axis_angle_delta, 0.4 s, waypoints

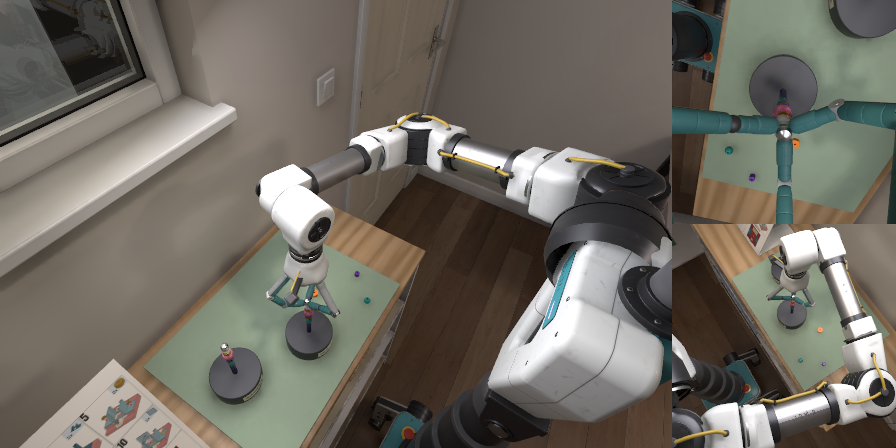R 416 47 1023, 0 0 -100, 98 -17 0, 10, tips 0 -11 167, 10 6 167, -10 6 167. Camera 155 366 1763, 35 -56 -75, -82 -57 4

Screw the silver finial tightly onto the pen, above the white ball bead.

position: -0.1 0.0 -0.9; gripper: 0.0; thumb: 0.0 0.3 -0.1; index: -0.2 -0.2 -0.1; middle: 0.4 -0.3 -0.2
